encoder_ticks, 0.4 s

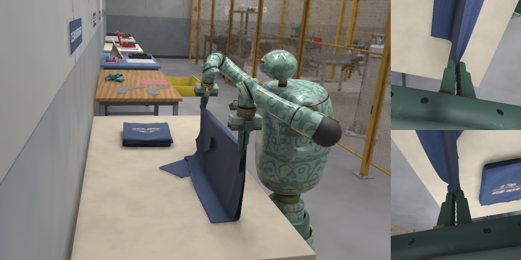R joints 148 52 -116 130 -120 137 -72, 360 -301 289, -1 -42 -91, 100 -3 0, 5. L joints 127 69 -91 122 160 -132 12, 387 309 284, 0 -1 -100, -100 4 0, 5. Torso joints 268. Base. Camera 889 1484 741, -25 -92 -30, -97 25 5
3737,2645,727,3523,683,3606,1230,5,3493,2836,1015,3437,3866,548,2182,5,268,0,0,2048

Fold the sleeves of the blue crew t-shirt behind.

3697,2619,710,3463,661,3570,1219,2,3442,2800,1024,3378,3807,572,2137,3,268,0,0,2048
